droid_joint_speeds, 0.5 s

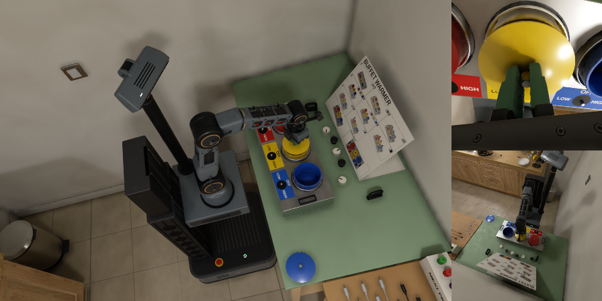R joints -8 4 109 0 67 -14, 439 51 1012, -1 0 -100, 37 -93 0, 11. Torso joints 428. Base. Camera 221 -650 2240, -5 51 -86, 97 -20 -17

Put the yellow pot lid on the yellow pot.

[0.00, 0.03, 0.06, 0.00, -0.09, 0.00, 1.00, 0.000, 0.000, 0.000, 0.000]
